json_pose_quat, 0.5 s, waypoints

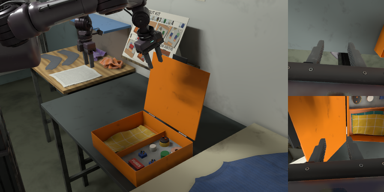R 583 -59 1167, 27 8 -96, -92 -26 -28, 43. L 366 316 1072, 1 0 -100, 27 -96 0, 50. Base. Camera 135 -1228 1646, 28 85 -45, 94 -34 -6
{"right": {"position": [0.583, -0.059, 1.167], "rotation": [0.116, -0.790, 0.597, -0.084], "gripper": 0.043}, "left": {"position": [0.366, 0.316, 1.072], "rotation": [0.001, 0.990, 0.138, 0.004], "gripper": 0.050}, "base": [0.000, 0.000, 0.000]}

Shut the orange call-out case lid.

{"right": {"position": [0.654, -0.061, 1.199], "rotation": [0.175, -0.779, 0.588, -0.129]}}
